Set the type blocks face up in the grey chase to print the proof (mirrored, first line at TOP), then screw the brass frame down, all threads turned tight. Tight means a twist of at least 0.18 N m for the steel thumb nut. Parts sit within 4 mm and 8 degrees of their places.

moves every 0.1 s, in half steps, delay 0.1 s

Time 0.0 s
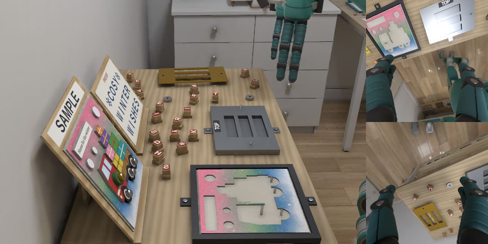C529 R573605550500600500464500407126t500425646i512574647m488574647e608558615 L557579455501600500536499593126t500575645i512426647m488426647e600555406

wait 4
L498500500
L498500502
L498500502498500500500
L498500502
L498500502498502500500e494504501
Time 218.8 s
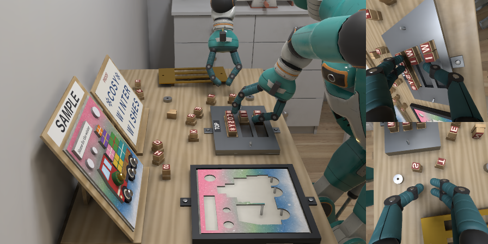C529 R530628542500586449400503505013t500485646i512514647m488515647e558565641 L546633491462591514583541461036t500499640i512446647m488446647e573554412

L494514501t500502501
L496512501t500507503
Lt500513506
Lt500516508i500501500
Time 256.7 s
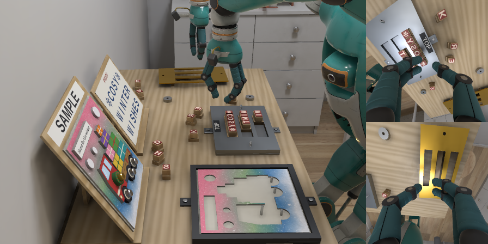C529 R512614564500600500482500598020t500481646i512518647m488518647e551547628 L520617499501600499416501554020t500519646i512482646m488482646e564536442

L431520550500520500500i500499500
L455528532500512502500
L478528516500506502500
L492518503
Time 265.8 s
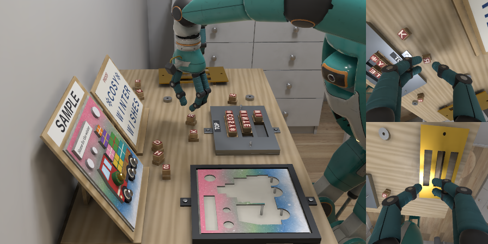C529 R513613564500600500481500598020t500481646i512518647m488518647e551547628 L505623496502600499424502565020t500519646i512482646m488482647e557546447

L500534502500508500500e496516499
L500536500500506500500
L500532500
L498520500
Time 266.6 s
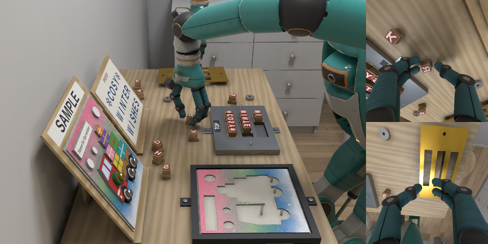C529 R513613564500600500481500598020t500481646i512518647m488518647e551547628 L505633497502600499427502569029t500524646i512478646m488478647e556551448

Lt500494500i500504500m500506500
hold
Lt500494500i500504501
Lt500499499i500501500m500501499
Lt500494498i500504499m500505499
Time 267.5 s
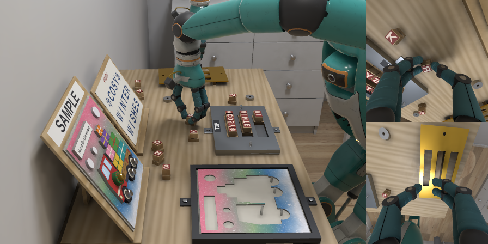C529 R513613564500600500481500598020t500481646i512518647m488518647e551547628 L505633497502600499427502569015t500516645i512485646m488484646e556551448

L500472500t500492497i500505498m500508497
L502452500t500494498
L506436497500498502500t500496499i500500501
L526438483499492504500i500499501
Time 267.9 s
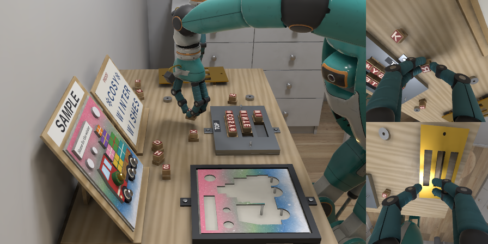C529 R513614564500600500481500598020t500481646i512518647m488518647e551547628 L505625496502600499427502568010t500514644i512490644m488483646e558546447

L558454462499482508500t500496499m500508498
L584474443500474512500t500496499i500499500m500506498e563436416
L596490435502470514500t500497500i500498501m500505499e574440412
L602500434503468516500t500498500i500497501m500504499
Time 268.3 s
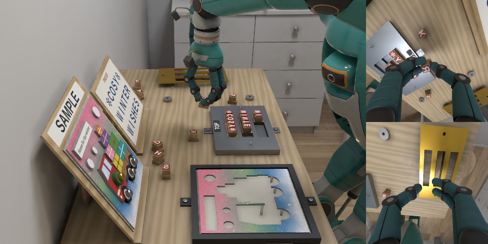C529 R513613564500600500481500598020t500481646i512518647m488518647e551547628 L521616485492600499416494554012t500515645i512489645m488484646e570533431

L604504433503468516500t500499500i500497501
L588516444504472511500t500500499m500503499
L562540461503480506500i500498501
L535548478500488502500i500498501
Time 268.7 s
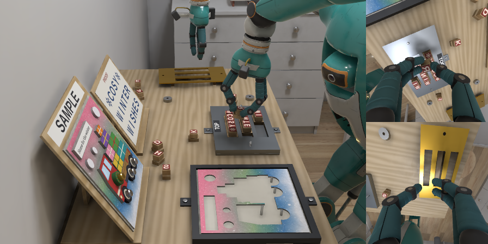C529 R513613564500600500481500598020t500481646i512518647m488518647e551547628 L538619474482598499409484537014t500516645i512486646m488483647e584529416

L515540491500496500500t500499500
L504524499t500497499i500501499m500505498
Lt500495499i500502499
Lt500496499m500505499
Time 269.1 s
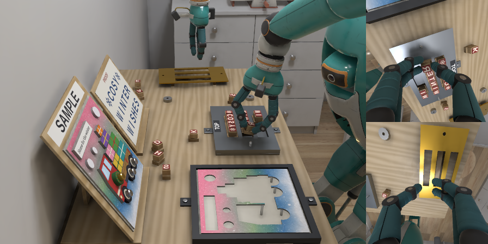C529 R513614564500600500482500598020t500481646i512518647m488518647e551547628 L541626472482598499408483534014t500516645i512486646m488484646e583531415

Lt500496499
hold
Lt500498499m500504499
Lt500499500i500499501
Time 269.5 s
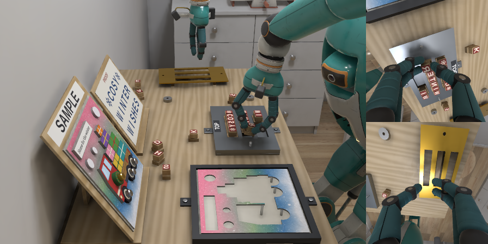C529 R513613564500600500481500598020t500481646i512518647m488518647e551547628 L541626472482598499408483534013t500515645i512487645m488484647e583531415

Lm500503499
Lt500499500i500498500
L499502506500502498500t500499500i500499500m500502499
L495504517501506494500i500499500e485498517
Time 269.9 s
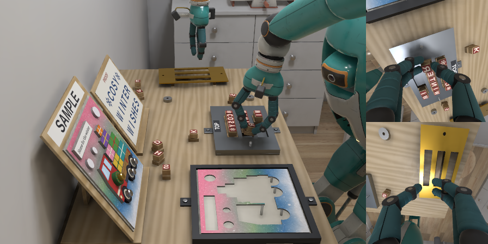C529 R513613564500600500481500598020t500481646i512518647m488518647e551547628 L541626472482598499408484535015t500516646i512486646m488484647e582531416

L495506519501508494500t500499500
L496506511m500502500
L498508502
L500508498i500499500
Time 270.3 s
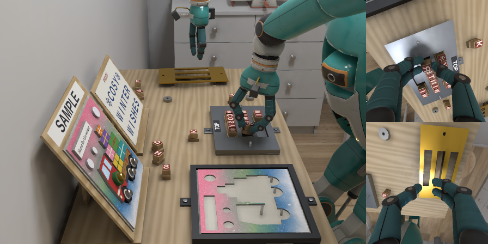C529 R513614564500600500481500598020t500481646i512518647m488518647e551547628 L540628475485599500409486538015t500516646i512485646m488484647e580532418

L502508498500500498500
L502504500499500496500
L500502500500500490500t500499499
L496502499500500478500
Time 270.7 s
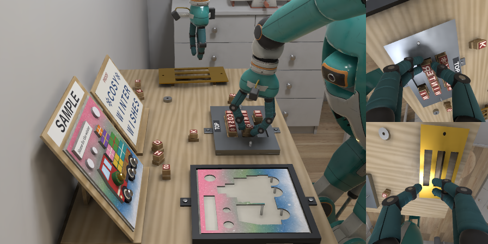C529 R513614564500600500481500598020t500481646i512518647m488518647e551547628 L541629475488599500408489538016t500517646i512484646m488484647e579533418

L494504501500500474500
L494506501501500480500
L496506501
L498506500t500498499i500501500m500503499
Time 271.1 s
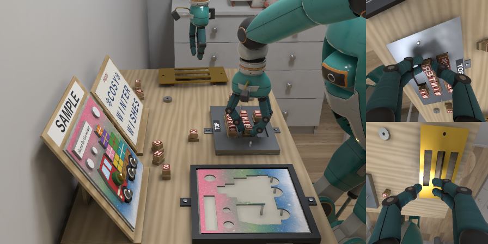C529 R512614564500600500481500598020t500481646i512518647m488518647e551547628 L540630475503600500408503538016t500517645i512484646m488484647e575536420

L500504500500500502500t500497499
hold
Li500501500
hold
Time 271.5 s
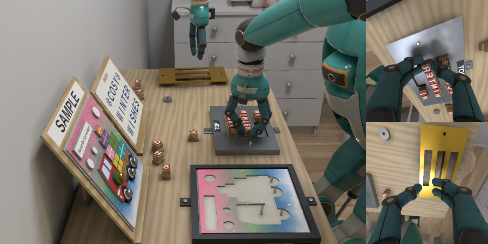C529 R513613564500600500481500598020t500481646i512518647m488518647e551547628 L540630475503600500408503538015t500516645i512485646m488484647e575536420

Lt500498500
Lt500499500
Li500499500
Lt500499500m500501500
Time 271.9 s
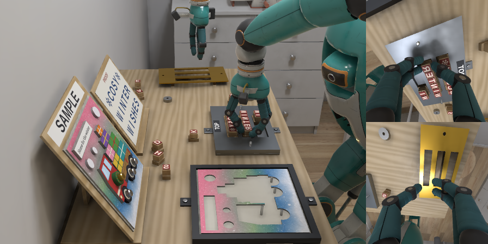C529 R513613564500600500481500598020t500481646i512518647m488518647e551547628 L540630475503600500408502538015t500516646i512486646m488484647e575536420

Lt500500499i500501500m500500501
Lt500501500i500499500m500498500
Lt500502500i500498500m500498500
Lt500502500m500498499
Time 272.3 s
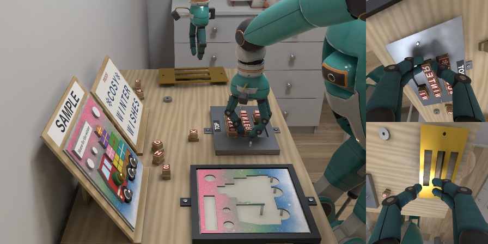C529 R513613564500600500481500598020t500481646i512518647m488518647e551547628 L540630475503600500408502538017t500517645i512485646m488482647e575536420

hold
L500490500
L500472500t500502500
L500452510t500501500
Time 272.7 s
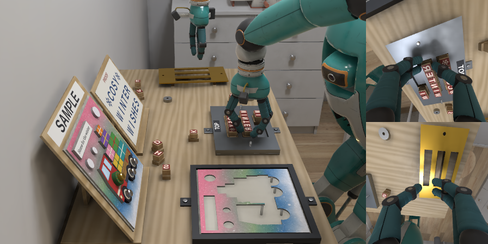C529 R513614564500600500481500598020t500481646i512518647m488518647e551547628 L540629475503600500408502538019t500518645i512483646m488481647e576535420

L498436525500504500500i500499500e511468516
L495442554500510500500m500501500
L491468591498516500500
L489490613498518500500
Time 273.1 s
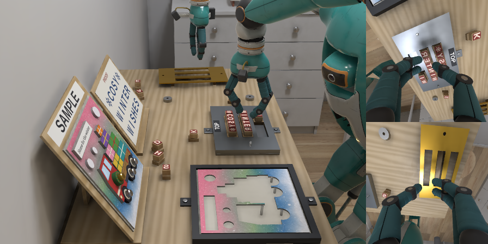C529 R513613564500600500481500598020t500481646i512518647m488518647e551547628 L539617487502600500410502544020t500519645i512482646m488481647e574530428

L486500622500520500500
L488500620502520500500e458506598
L490500619502520502500e467506601
L490506607500518502500
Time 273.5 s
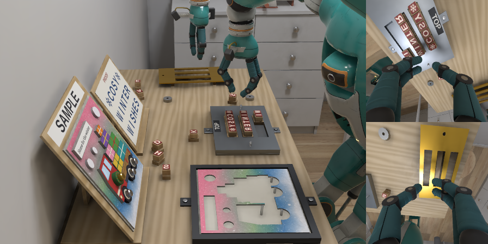C529 R513614564500600500481500598020t500481646i512518647m488518647e551547628 L536617513502600499418502557020t500519645i512482646m488482647e565531450

L490520587500514502500
L494528558502508502500
L497526529502504502500
L499520508
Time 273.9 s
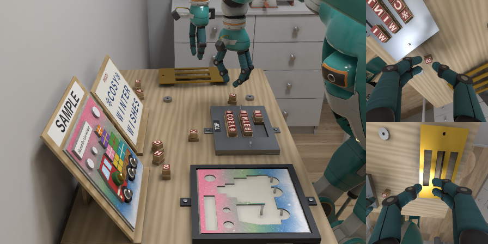C529 R513614564500600500481500598020t500481646i512518647m488518647e551547628 L535622527501600499422502563020t500519645i512482646m488482647e560536462

L500510500500500500500
hold
hold
hold
hold
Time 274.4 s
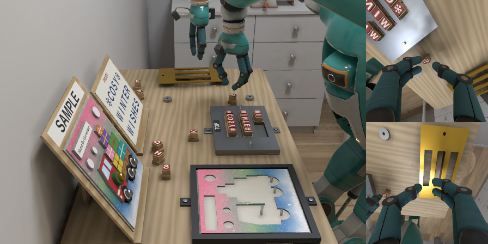C529 R513613564500600500481500598020t500481646i512518647m488518647e551547628 L535623527501600499422502563020t500519645i512482646m488482647e560536462

L502514500500496500500t500504500i500495500m500496500
L504528499500494500500
L504536499500494500500t500504500m500496500
L502536500
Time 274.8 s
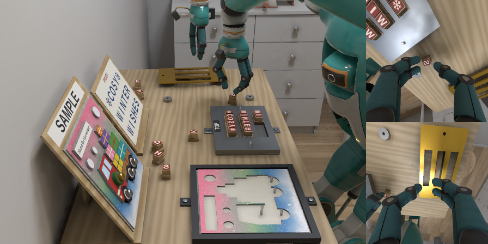C529 R513614564500600500481500598020t500481646i512518647m488518647e551547628 L535628527501600499420502560028t500523645i512478646m488478647e559538463

L500530500500498500500
L500522500
L500512500
hold
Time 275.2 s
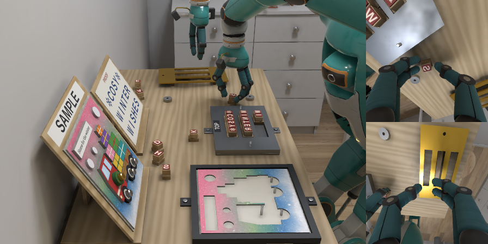C529 R513614564500600500481500598020t500481646i512518647m488518647e551547628 L535633527501600499420501560029t500524645i512478646m488477647e558541464

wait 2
Lt500496500i500504500m500506500
hold
Lt500496500i500504500
Lt500496500i500504500m500503499
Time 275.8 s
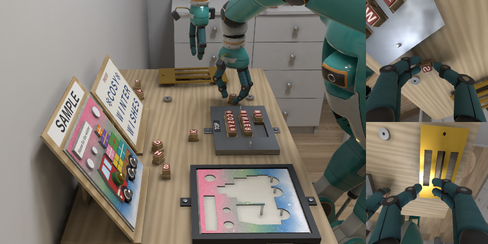C529 R513613564500600500481500598020t500481646i512518647m488518647e551547628 L535633527501600499420501560022t500521645i512480646m488482647e558541464

Lt500497499i500502500m500503499
Lt500489496i500508498m500509497
Lt500498500i500501500m500501500
Lt500493498i500505498m500506498
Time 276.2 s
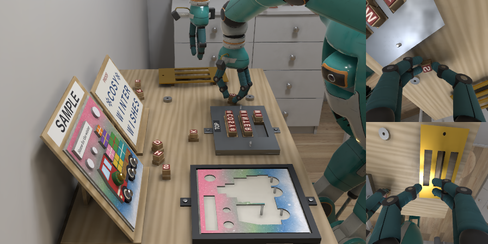C529 R513613564500600500481500598020t500481646i512518647m488518647e551547628 L535633527501600499420501560014t500516644i512486645m488484646e558541464

Lt500489496i500507497m500511496
hold
L500490500t500491497i500505499m500512496
L500472500t500494498i500501501m500510497
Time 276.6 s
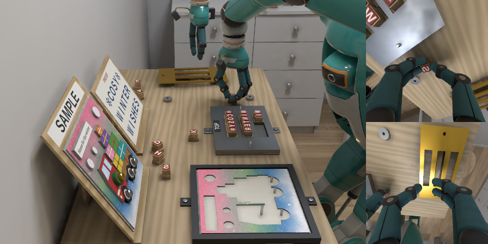C529 R513614564500600500481500598020t500481646i512518647m488518647e551547628 L535632526501600499420502560009t500514644i512492643m488484646e558540463

L500452498t500496499i500498502m500509498
L501436494500498500500t500498500i500496502m500507498e520462486
L511438472501492504500t500499500i500496501m500506498
L526454437500486510500t500500499i500496501m500505498
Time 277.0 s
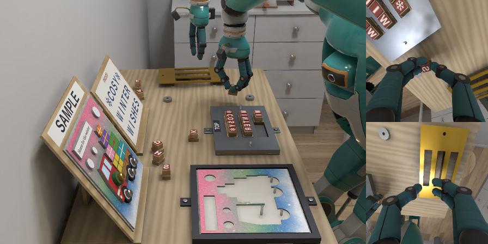C529 R513614564500600500481500598020t500481646i512518647m488518647e551547628 L536620524500600500418500557012t500515645i512490645m488484647e562533459

L537474406500482512500t500500499i500496501m500504499
L540490392500480514500m500503499
L543500385501478516500m500503499
L544504389501476516500t500496499i500501499m500505498e557486395
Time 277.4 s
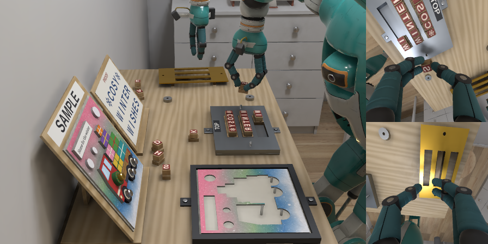C529 R513613564500600500481500598020t500481646i512518647m488518647e551547628 L543617505490600499412492547015t500517645i512486646m488484647e574523439

L537516406502480512500t500494499i500503499m500506498
L525540433501486508500t500493498m500507498
L514548463t500494498
L506540487498498502500t500496499m500506498
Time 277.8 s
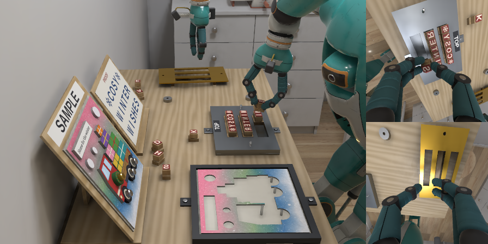C529 R513613564500600500481500598020t500481646i512518647m488518647e551547628 L550622487482598499408483535012t500515645i512488645m488484647e579525426

L500524498t500498499i500499500m500505498
L500510500t500499500i500498501
Lt500499500i500497501m500504499
Lt500499500m500503499
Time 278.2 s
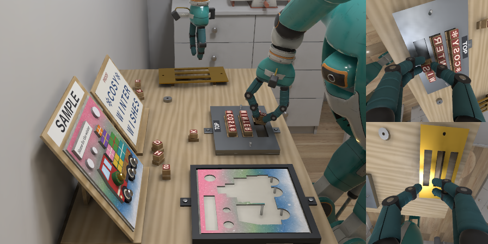C529 R513613564500600500481500598020t500481646i512518647m488518647e551547628 L550626486481598499408483534014t500516645i512487645m488484647e578527426

Lt500499500
Li500498501
Lt500499500m500502500
hold
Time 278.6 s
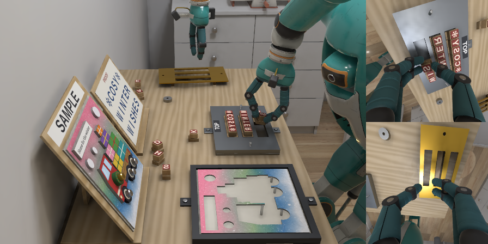C529 R513613564500600500481500598020t500481646i512518647m488518647e551547628 L550626486481598499408483534015t500517646i512486646m488484647e578527426

hold
L499506508500502500500t500499499
L497510517500506500500
L496510513m500502499
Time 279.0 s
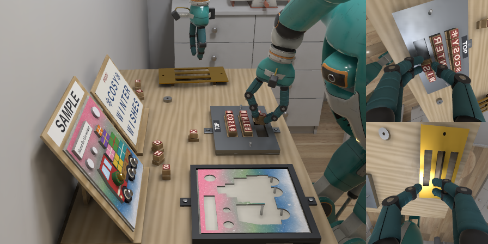C529 R513613564500600500481500598020t500481646i512518647m488518647e551547628 L550627487481598499408483536016t500517646i512485647m488484647e576527428

L499508504
L502506500502500498500
L504504499501500494500
L498502500499500482500t500498500m500502499
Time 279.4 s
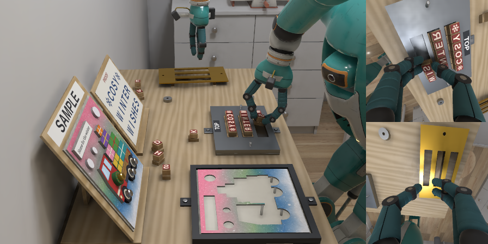C529 R513613564500600500481500598020t500481646i512518647m488518647e551547628 L550629488483599500408484537016t500517645i512485647m488484647e575528428

L492502499500500474500i500501500m500503499
L492504501500500478500
L496506503502500486500
L498506502m500502499e493504509
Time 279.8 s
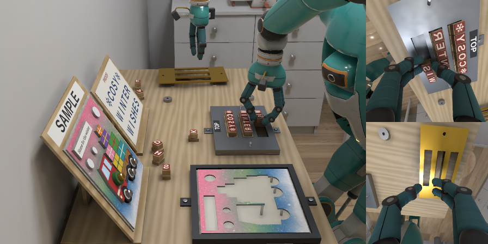C529 R513614564500600500481500598020t500481646i512518647m488518647e551547628 L549629488498600499407498537015t500517646i512486646m488485647e572532428

L500506502500500500500i500499500
hold
Lm500502500
Lt500499500
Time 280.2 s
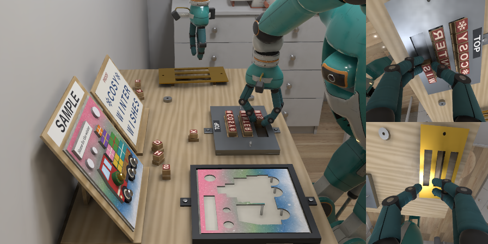C529 R513613564500600500481500598020t500481646i512518647m488518647e551547628 L549630489499600500407499537015t500517646i512485647m488484647e572532429

hold
hold
Lm500501500
Lt500499500m500499500
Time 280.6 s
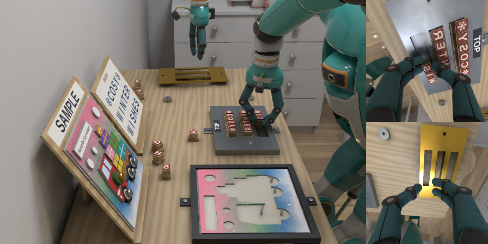C529 R513613564500600500481500598020t500481646i512518647m488518647e551547628 L549630489499600500407499537016t500517646i512485647m488484647e572532429

Lt500501500i500498500m500498500
Lt500503500i500497500m500497500
hold
hold
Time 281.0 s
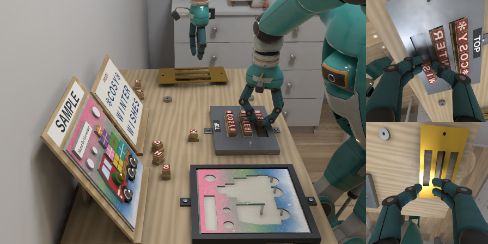C529 R513613564500600500481500598020t500481646i512518647m488518647e551547628 L549630489499600500407499537020t500519646i512483647m488482647e572532429

hold
hold
L500488500
L500468500t500502500
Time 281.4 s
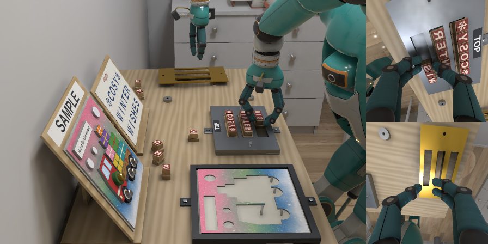C529 R513614564500600500481500598020t500481646i512518647m488518647e551547628 L549630489499600500407499537021t500520646i512482647m488481647e573531429

L489448494500510500500t500501500
L471434485498528500500t500500499
L446444471498550500500m500500499
L424474458498570500500t500499500
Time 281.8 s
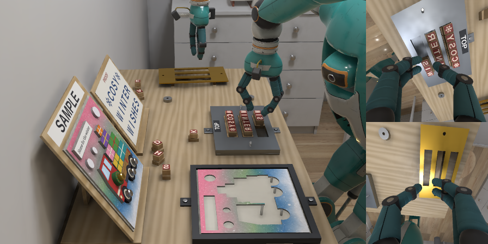C529 R513613564500600500481500598020t500481646i512518647m488518647e551547628 L545618486498600499413499550022t500520646i512482647m488481647e577530424

L410496450498584500500t500499500e487536482
L408500449498590500500
L408500449498592500500
L406500449498592500500
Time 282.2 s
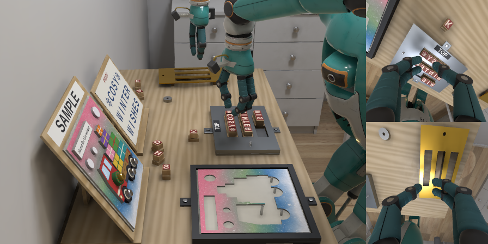C529 R513613564500600500481500598020t500481646i512518647m488518647e551547628 L523616474499600500467500594021t500520645i512482647m488481646e573539421

L406500449496590501500
L408500449496590503500e470534517
L408500449498590502500e470532523
L410500450498588500500
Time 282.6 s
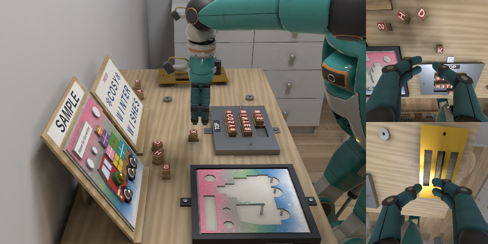C529 R513613564500600500481500598020t500481646i512518647m488518647e551547628 L503616463499600499532501595021t500520645i512482647m488481646e567547424

L417506453498582500500
L426516460498572500500
L444524469498554502500
L469528483498530502500
